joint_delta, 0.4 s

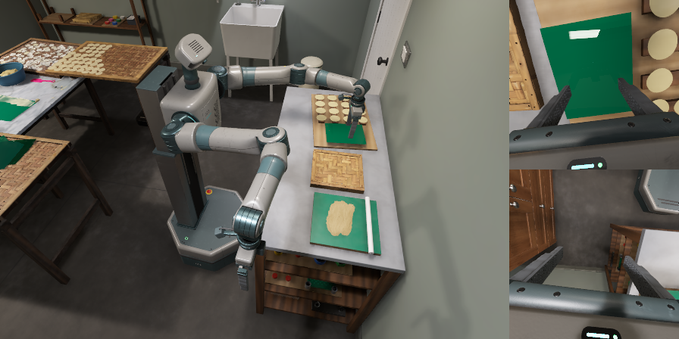R joints 104 4 87 90 76 92 86, 496 -637 1049, 0 0 -100, 0 100 0, 128. L joints 86 30 -79 53 82 -94 32, 787 325 925, 0 0 -100, -16 99 0, 100. Torso joints 670. Base. Camera 637 -1054 1971, -19 66 -72, 96 26 -1

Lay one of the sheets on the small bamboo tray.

L495499500498498504498500 B500500500
